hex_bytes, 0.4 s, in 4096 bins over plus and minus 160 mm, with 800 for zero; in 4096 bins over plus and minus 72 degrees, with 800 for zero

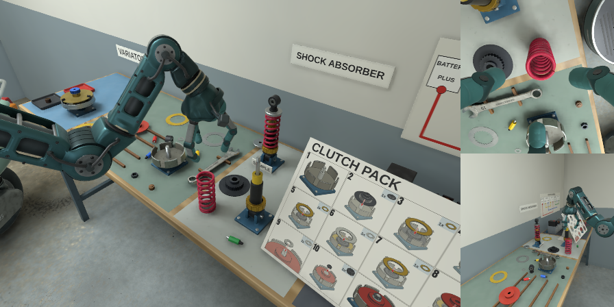R -60 426 599, 1 100 0, -100 1 -1, 69, tips 0 -43 152, 37 21 152, -37 21 152. Base. Camera 1442, 0 60 80, 100 0 0

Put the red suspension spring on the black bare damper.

7E88529F17FC80B7E087C800800800800800800800800800800800800
